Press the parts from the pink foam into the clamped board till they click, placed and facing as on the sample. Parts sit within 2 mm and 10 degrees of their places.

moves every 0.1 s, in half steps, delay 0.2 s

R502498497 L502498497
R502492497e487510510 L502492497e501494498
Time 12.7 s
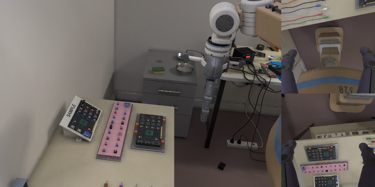C533 R574638471500600500476500403126t500426646i500574647e618555503 L548608406500600500524500597126t500575646i500426647e585546355

R502478497e475520523 L502478497e504474491
R502460497e465518529 L502460497e507456488
R502450497e473496519 L504450495e506448489
R501448498e486472505 L501450496e503448492
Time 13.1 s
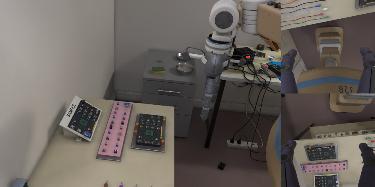C533 R574635471500600500476500403126t500426646i500574647e616557505 L548606406500600499524501597126t500575646i500426647e585544355

R501456496e493462500 L501458496e499452494
R501472496e496472499 L501474496e498468496
L502490497
hold
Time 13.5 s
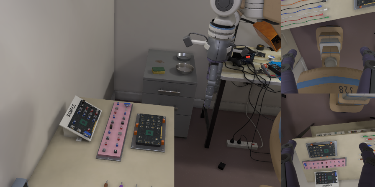C533 R574626471500600500476500403126t500426646i500574647e612553508 L548596406500600499524501597126t500575646i500426647e587533352

hold
hold
hold
B502498503
R502498497 B509493514
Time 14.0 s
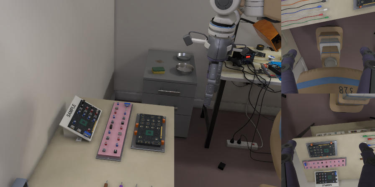C533 R574625471500600500476500403126t500426646i500574647e612551508 L548596406500600500524500597126t500575646i500426647e587531352

B519486528
B528480542
B535474554
B540471561
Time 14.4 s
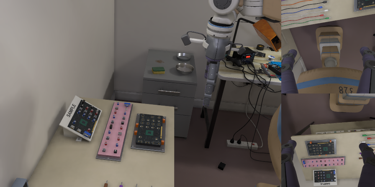C533 R569625472500600500480500402126t500426646i500574647e605552510 L546596405500600500520500598126t500575646i500426647e585531354

B542471562
B542471563
B537474556
B531478547
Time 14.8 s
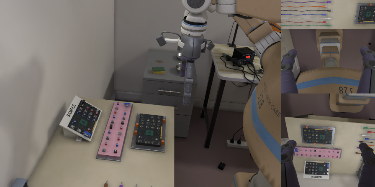C533 R542626475500600500496500400126t500426646i500574647e572552518 L530596406500600500504500600126t500575646i500426647e578531361

B522484533
B512491518
hold
hold
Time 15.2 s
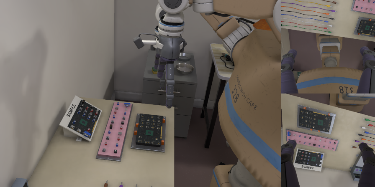C533 R520626473501600500510500400126t500426646i500574647e544551520 L517596403500600500490500600126t500575646i500426647e573531365

hold
hold
hold
hold
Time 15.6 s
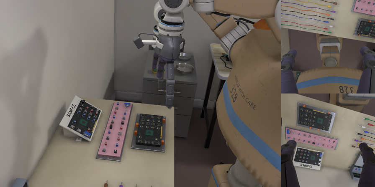C533 R519625473500600500511500401126t500426646i500574647e542551520 L518596403500600500489500599126t500575646i500426647e572531365

hold
hold
hold
hold
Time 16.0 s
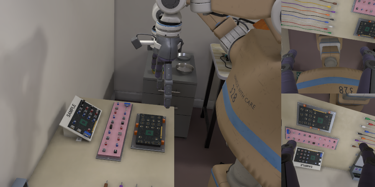C533 R519626473500600500511500401126t500426646i500574647e542551521 L517596403500600500489500599126t500575646i500426647e572531365

R501500498
R496516505500502500500
R486556519499506502500
R477610540497512500500
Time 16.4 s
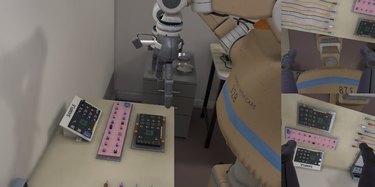C533 R519626473500600500511500401126t500426646i500574647e542552521 L517596403500600500489500599126t500575646i500426647e572531366

R485650559497518500500e484590551
R506672572499522502500e496598555
R530662570500522503500e509594554
R543628560503518502500e513580542
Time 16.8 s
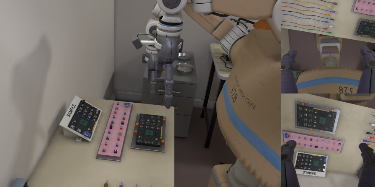C533 R515646481501600498503498400126t500426646i500574647e539564527 L517596403500600500489500599126t500575646i500426647e572531366

R537578538503512502500e512550527
R519532514
hold
hold
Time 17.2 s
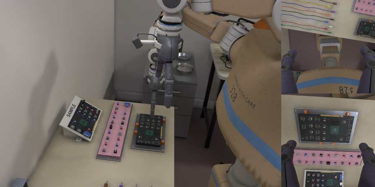C533 R521673493500600500490500400126t500426646i500574647e540580536 L517596403500600500489500599126t500575646i500426647e572531365

hold
R503496500
hold
Rt500512500i500488500
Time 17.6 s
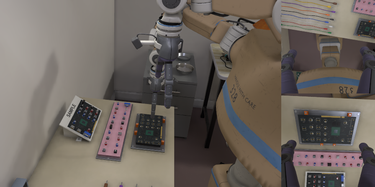C533 R521674493500600500490500401126t500426646i500574647e541580536 L517596403500600500489500599126t500575646i500426647e572531365

R500496500500502500500
R497498500t500511499i500489499
R495498504t500507499i500490499
R492498504t500506500i500489500
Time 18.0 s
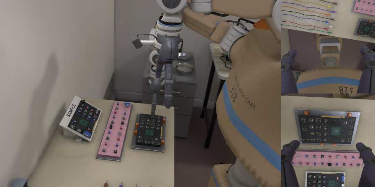C533 R521674494500600500489500401112t500435647i500564647e541580536 L517596403500600500489500599126t500575646i500426647e572531365

R488498506t500505500i500488500
R487502508t500506500i500488500
R484504511t500507500i500488500
R482504511t500508500i500488500
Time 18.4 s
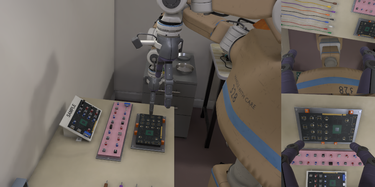C533 R519674495500600500489500401094t500443646i500553647e541580537 L517596403500600500489500599126t500575646i500426647e572531365

R478506513t500508500i500488500
R475510513t500508500i500488500
R475514513t500508500i500488500
R474516515t500508500i500488500
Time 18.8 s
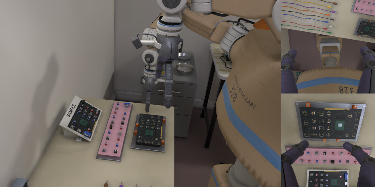C533 R515676497500600499489499401071t500451646i500539647e541581537 L517596403500600500489500599126t500575646i500426647e572531365

R472518517t500511500i500488500
R471520518t500512500i500495500
R470522517t500512500i500495500
R472524517t500512500e489522492
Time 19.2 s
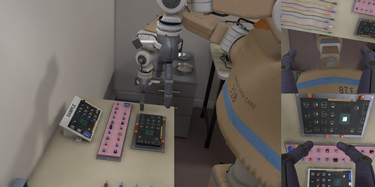C533 R509680501500600500489500401044t500463646i500523647e540583536 L517596403500600500489500599126t500575646i500426647e572531365

R471526515t500503499i500493498e487524490
R472528517t500514495i500477491
R472528517t500504499i500495498
R474528515502500501500t500514496i500485493
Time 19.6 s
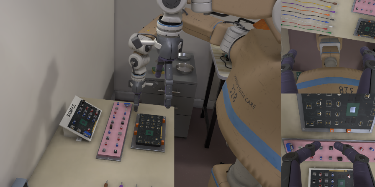C533 R502686505500600500489500401025t500477646i500518646e537587534 L517596403500600500489500599126t500575646i500426647e572531365

R475528513t500497503i500513505
R478528513
R480526513
R482524511
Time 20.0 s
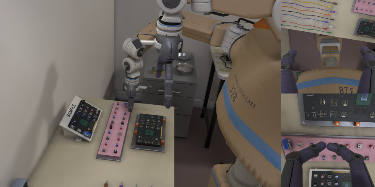C533 R496692508501600500489500401001t500487643i500505642e534591531 L517596403500600500489500599126t500575646i500426647e572530365

R486520509i500502500
R487516508
R491514506
R493508502
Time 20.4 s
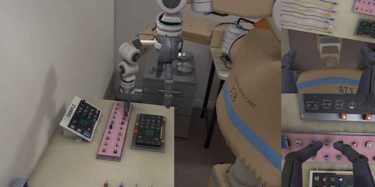C533 R492698511501600500489500401021t500481646i500518647e532595528 L517596403500600500489500599126t500575646i500426647e572530365

R496504502
hold
hold
hold
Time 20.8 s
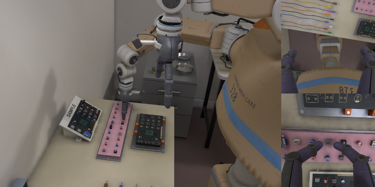C533 R489701512500600500489500401021t500481646i500519646e531597526 L517596403500600500489500599126t500575646i500426647e572530365

R501496498
R501500498
R500510497
R500520497
R500520497
